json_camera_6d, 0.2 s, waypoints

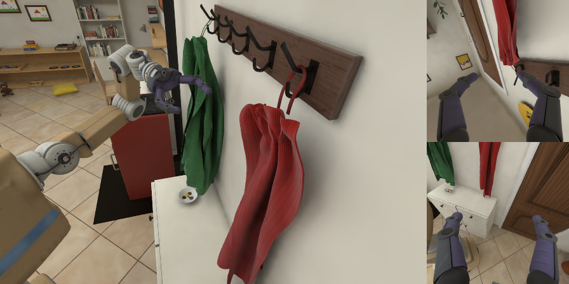R -445 375 153, 76 14 64, 54 42 -73, 126, tips 0 -74 146, 0 74 147. L -51 -98 505, 66 52 -54, 74 -55 38, 75, tips 0 46 146, 0 -45 147. Camera 1900, 2 -80 -60
{"right": {"position": [-0.445, 0.375, 0.153], "rotation": [0.365, -0.899, -0.242, 0.540, 0.416, -0.732], "gripper": 0.126, "thumb": [0.000, -0.074, 0.146], "index": [0.000, 0.074, 0.147]}, "left": {"position": [-0.051, -0.098, 0.505], "rotation": [0.100, 0.653, 0.751, 0.742, -0.552, 0.381], "gripper": 0.075, "thumb": [0.000, 0.046, 0.146], "index": [0.000, -0.045, 0.147]}}

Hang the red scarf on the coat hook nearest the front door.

{"done": true}
